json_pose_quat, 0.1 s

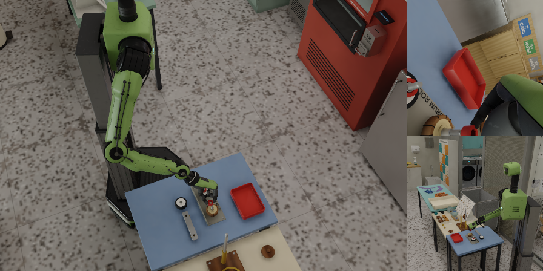R 355 -457 102, 14 -52 -84, 96 28 -1, 8, tips 16 30 123, 15 63 125, 7 44 63, -10 42 56. Base. Camera 302 -1341 1882, 1 57 -82, 100 -2 0
{"arm": {"position": [0.355, -0.457, 0.102], "rotation": [0.222, 0.576, 0.768, -0.173], "gripper": 0.008, "thumb": [0.016, 0.030, 0.123], "index": [0.015, 0.063, 0.125], "middle": [0.007, 0.044, 0.063], "ring": [-0.010, 0.042, 0.056]}, "base": [0.000, 0.000, 0.000]}

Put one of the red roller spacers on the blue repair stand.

{"arm": {"position": [0.326, -0.438, 0.098], "rotation": [0.232, 0.523, 0.803, -0.168], "gripper": 0.000, "thumb": [0.016, 0.040, 0.121], "index": [0.017, 0.051, 0.121], "middle": [0.007, 0.044, 0.064], "ring": [-0.010, 0.042, 0.057]}}
